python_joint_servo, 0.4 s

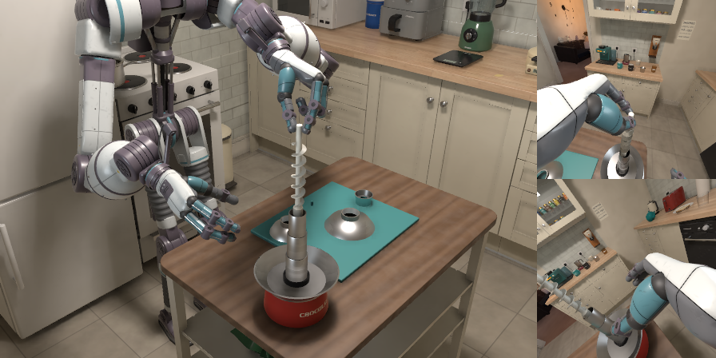R joints 23 20 9 107 36 -56 58, 760 -326 298, 55 69 -46, 78 -62 0, 100, tips 21 -3 153, 30 118 155, 6 118 155. L joints 76 6 -54 89 17 -89 98, 820 -184 484, 37 -47 -80, -85 -52 -9, 0, tips 29 -49 153, 32 -77 157, 9 -54 93. Torso joints 562. Base. Camera 1543 -893 929, -66 57 -49, 66 75 -1
right.servo_j([0.395, 0.346, 0.166, 1.863, 0.632, -0.983, 1.008])
right.gripper.move(0.100)
right.move_thumb(0.021, -0.003, 0.153)
right.move_index(0.030, 0.118, 0.155)
right.move_middle(0.006, 0.118, 0.155)
left.servo_j([1.327, 0.099, -0.950, 1.553, 0.288, -1.556, 1.717])
left.gripper.move(0.000)
left.move_thumb(0.029, -0.049, 0.153)
left.move_index(0.032, -0.077, 0.157)
left.move_middle(0.009, -0.054, 0.093)
torso.move(0.562)
base.move(0.000, 0.000, 0.000)

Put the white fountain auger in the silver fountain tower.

right.servo_j([0.395, 0.346, 0.166, 1.864, 0.633, -0.984, 1.009])
right.move_thumb(0.021, -0.002, 0.153)
left.servo_j([1.276, 0.116, -0.993, 1.556, 0.250, -1.508, 1.752])
left.move_thumb(0.030, -0.054, 0.152)
left.move_index(0.031, -0.072, 0.156)
left.move_middle(0.009, -0.055, 0.093)
